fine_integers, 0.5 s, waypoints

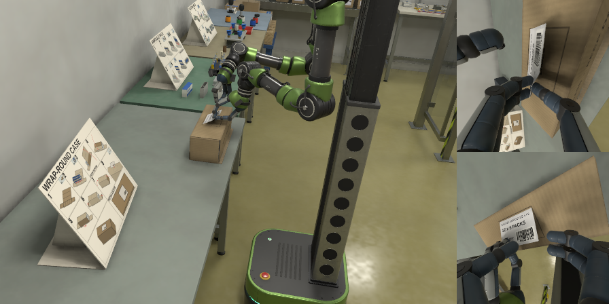R 444 -55 170, 11 32 -94, -31 -89 -34, 40, tips 0 -29 129, 12 28 131, -12 28 131. L 434 34 148, 73 9 -68, -68 1 -73, 0, tips 0 5 145, 12 -7 147, -12 -9 146. Base. Camera 163 1673 908, 11 -87 -49, -98 -16 6
44386,-5532,16992,-27552,4689,-845,4006,0,-2924,12942,1151,2791,13088,-1152,2791,13061,43431,3404,14752,-17354,16846,-6627,0,0,466,14518,1151,-730,14674,-1151,-879,14575,0,0,0

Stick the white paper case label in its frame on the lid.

44332,-5525,17016,-27557,4689,-846,4006,0,-2930,12935,1152,2754,13077,-1152,2801,13052,43290,3422,14161,-17700,17295,-6067,0,0,-549,14013,1151,-6,14357,-1151,-82,14269,-2,-5,-1
